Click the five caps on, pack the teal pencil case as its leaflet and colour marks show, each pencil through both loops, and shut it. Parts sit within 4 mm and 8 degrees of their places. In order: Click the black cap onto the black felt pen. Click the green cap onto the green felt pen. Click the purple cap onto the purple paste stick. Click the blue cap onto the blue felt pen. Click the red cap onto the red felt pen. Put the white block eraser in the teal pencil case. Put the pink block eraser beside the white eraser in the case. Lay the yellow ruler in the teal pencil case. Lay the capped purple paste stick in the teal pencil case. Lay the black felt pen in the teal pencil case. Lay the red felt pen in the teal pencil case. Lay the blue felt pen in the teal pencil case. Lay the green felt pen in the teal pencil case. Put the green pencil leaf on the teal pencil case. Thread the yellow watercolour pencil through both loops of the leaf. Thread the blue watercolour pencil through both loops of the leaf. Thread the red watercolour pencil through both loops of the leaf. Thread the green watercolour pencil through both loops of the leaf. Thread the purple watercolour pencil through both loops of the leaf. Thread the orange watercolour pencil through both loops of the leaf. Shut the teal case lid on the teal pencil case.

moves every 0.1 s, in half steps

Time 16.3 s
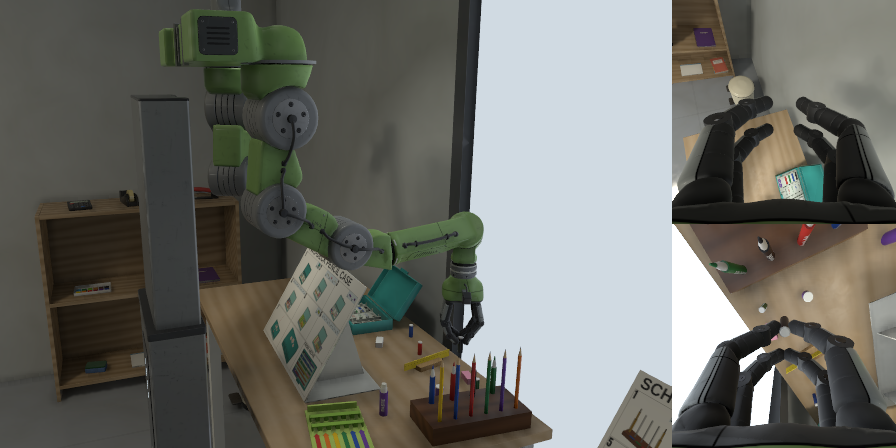C514 R576650572501600500400501508006t518490647i518512647m482506645r482494645e505586541 L472547744517567572597475500025t518521647i518480647m482480647r482520647e449568657

R519432410
R512440411499502502500
R506468426
R503494446
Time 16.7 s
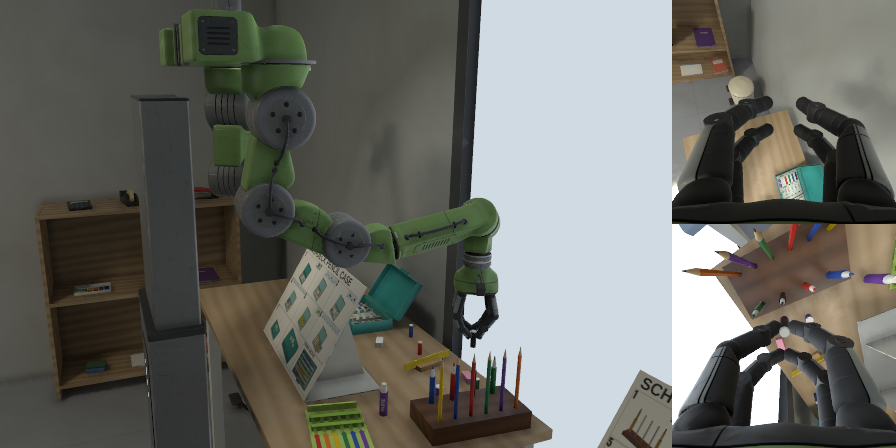C514 R578641556500600500400500509006t518490647i518512647m482506645r482494645e504583535 L472547744517567572597475500025t518521647i518480647m482480647r482520647e449568657

R501506470499500502500
R500502487500500500500t500509496i500486494m500493496r500507496
R499500497t500506497i500490496m500496498r500504498
hold
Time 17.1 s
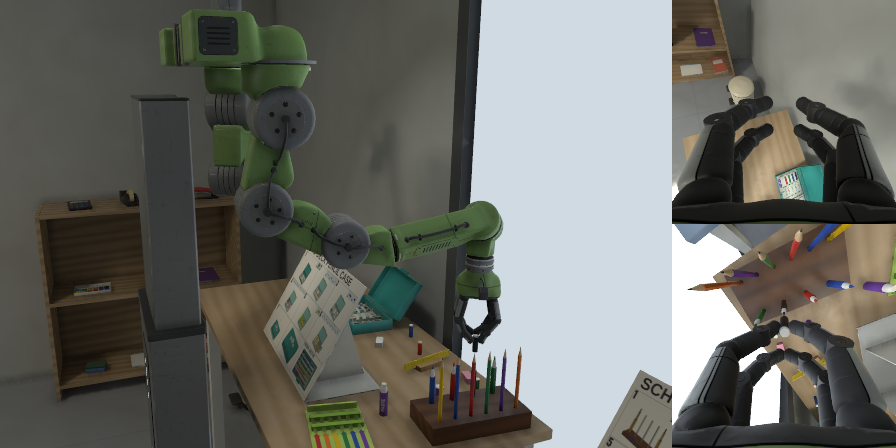C514 R578642554500600500400500509007t518489647i518512647m482506645r482494645e504583534 L472547744517567572597475500025t518521647i518480647m482480647r482520647e449568657

hold
hold
hold
R500514496
R501528494499500502500
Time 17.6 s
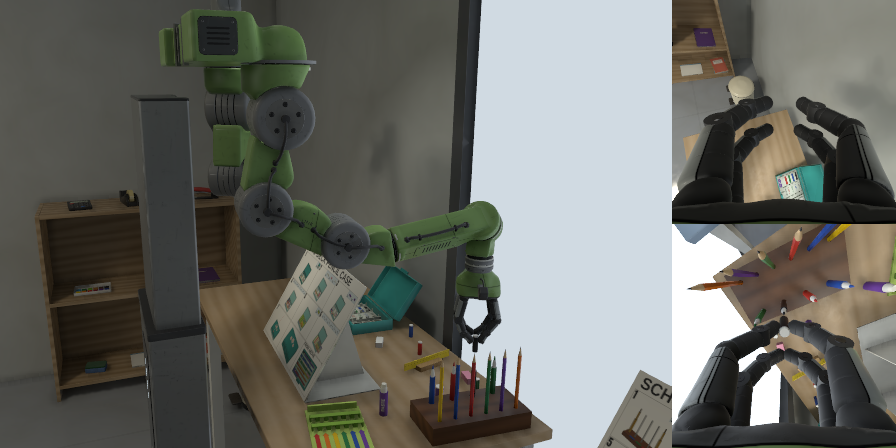C514 R578642554500600500400500509007t518489647i518512647m482506645r482494645e504583534 L472547744517567572597475500025t518521647i518480647m482480647r482520647e449568657

R498534495
R499530497
R499532497
R499530497
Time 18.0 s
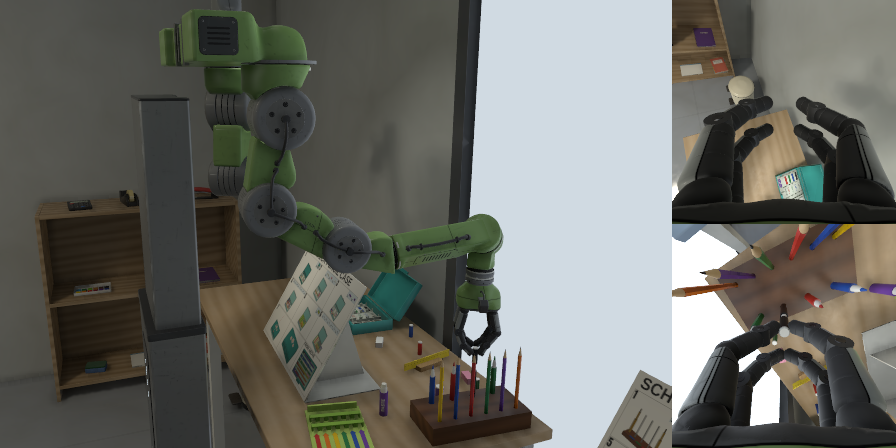C514 R579649553499600499400499509007t518489647i518512647m482506645r482494645e504585534 L472547744517567572597475500025t518521647i518480647m482480647r482520647e449568657

R497520497
hold
hold
hold
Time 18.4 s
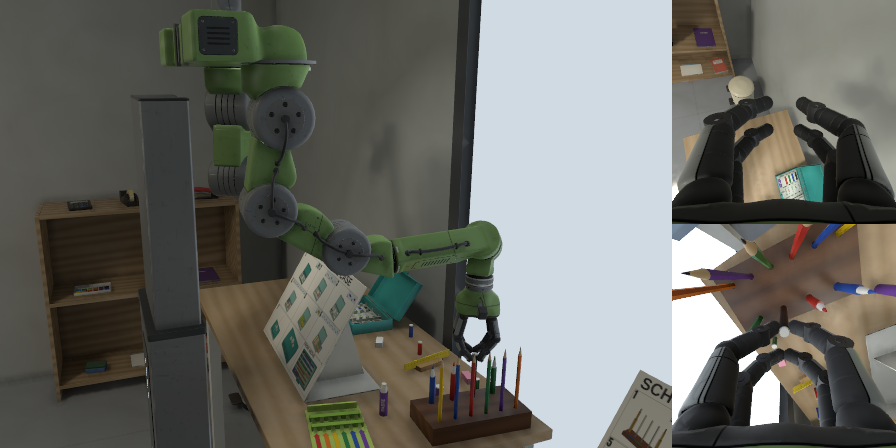C514 R578652553499600499400499509007t518489647i518512647m482506645r482494645e504586534 L472547744517567572597475500025t518521647i518480647m482480647r482520647e449568657

Rt500505498i500492497m500497499r500503499
Rt500502499i500497499m500499499r500501499
Rt500499500i500501500m500501500r500499500
Rt500499500i500501500m500501500r500499500
Rt500498500i500502500m500502500r500498500
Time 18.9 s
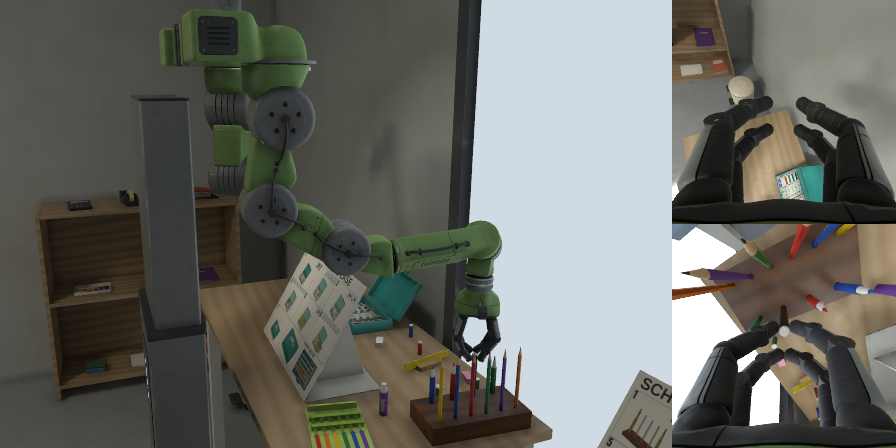C514 R578652553499600499400499509010t518487647i518514648m482508645r482492645e504586534 L472547744517567572597475500025t518521647i518480647m482480647r482520647e449568657

Rt500498500i500502500m500503500r500497500
Rt500495499i500505499m500506500r500494500
Rt500495500m500508501r500492501
Rm500508501r500492501
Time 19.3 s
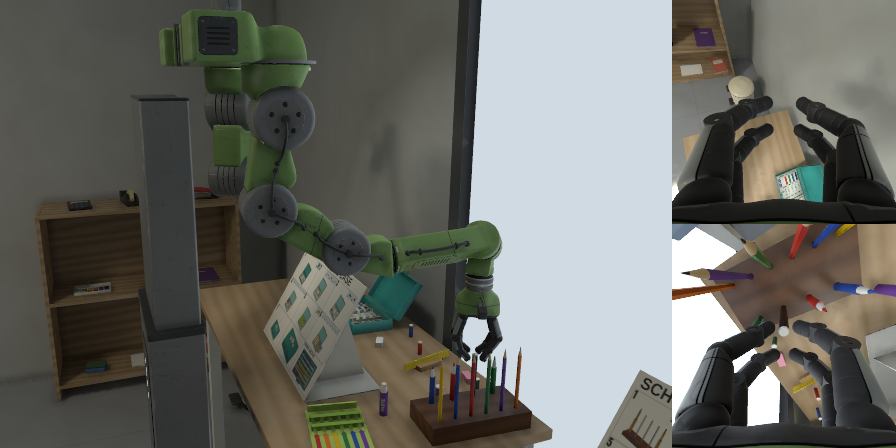C514 R578652553499600499400499509020t518482647i518518647m482514646r482486646e504586534 L472547744517567572597475500025t518521647i518480647m482480647r482520647e449568657

Rt500498500i500501500
hold
hold
hold
R498488499t500504500i500497500m500498500r500502500
